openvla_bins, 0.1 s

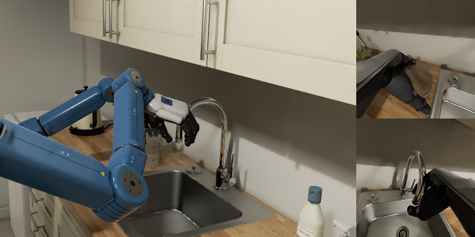R 0 64 1553, 14 81 57, 99 -11 -8, 42, tips 21 34 177, 30 98 178, 6 98 178, -18 99 173, -39 102 155. L -116 76 1876, 39 92 8, -33 22 -92, 136, tips 21 15 175, 30 -149 177, 6 -149 178, -18 -150 173, -40 -147 146. Camera 1589, 4 -97 -25

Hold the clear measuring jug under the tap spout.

129 131 117 129 127 128 101 128 127 128 128 129 128 128 129 128 128 129 128 128 129 128 128 128 128 128 128 128 251 128 128 128 128 129 128 128 129 128 128 129 128 128 128 128
